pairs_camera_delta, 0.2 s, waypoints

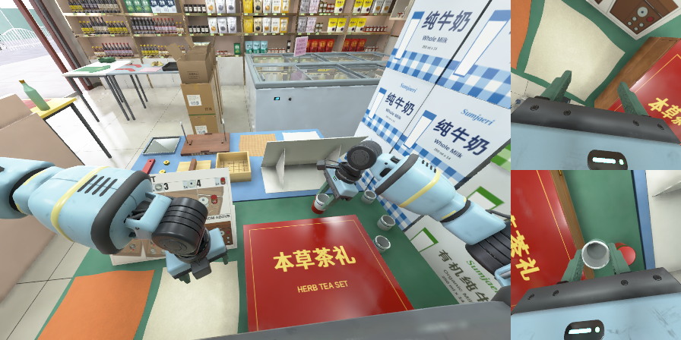R 238 106 599, -28 71 65, -5 -68 73, 44. L -122 245 426, 0 74 68, 90 -29 32, 85. Base. Head -6 42. Camera 632, 0 -74 -67

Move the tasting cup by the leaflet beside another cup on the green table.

R: position x=+51 y=-4 z=-11 rotation rx=-0.5 ry=+4.3 rz=+3.9 grip=-6 | L: position x=+0 y=+0 z=+0 | base forward=+0 left=+0 turn_left=+0.0
